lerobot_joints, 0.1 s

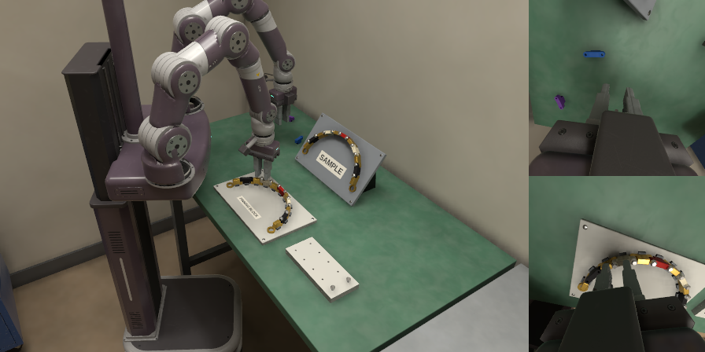R joints -39 19 37 104 -1 19 -20, 313 15 907, 0 -1 -100, 86 -51 0, 22. L joints 16 15 34 102 0 29 -69, 393 287 954, 0 0 -100, -80 -60 0, 26. Torso joints 745. Base. Camera 267 -1169 1753, 4 81 -59, 100 -4 1
{"right_j1.pos": -39.0, "right_j2.pos": 19.2, "right_j3.pos": 37.4, "right_j4.pos": 104.4, "right_j5.pos": -0.6, "right_j6.pos": 19.1, "right_j7.pos": -20.1, "right_grip.pos": 23, "left_j1.pos": 16.2, "left_j2.pos": 15.4, "left_j3.pos": 33.6, "left_j4.pos": 102.1, "left_j5.pos": -0.4, "left_j6.pos": 29.0, "left_j7.pos": -68.6, "left_grip.pos": 28, "t1.pos": 744.6, "forward.pos": 0.0, "left.pos": 0.0, "turn_left.pos": 0.0}

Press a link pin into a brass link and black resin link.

{"right_j1.pos": -31.9, "right_j2.pos": 17.0, "right_j3.pos": 37.1, "right_j4.pos": 106.3, "right_j5.pos": -0.6, "right_j6.pos": 19.8, "right_j7.pos": -27.1, "right_grip.pos": 23, "left_j1.pos": 16.1, "left_j2.pos": 15.5, "left_j3.pos": 33.6, "left_j4.pos": 102.0, "left_j5.pos": -0.5, "left_j6.pos": 29.1, "left_j7.pos": -68.5, "left_grip.pos": 28, "t1.pos": 744.6, "forward.pos": 0.0, "left.pos": 0.0, "turn_left.pos": 0.0}
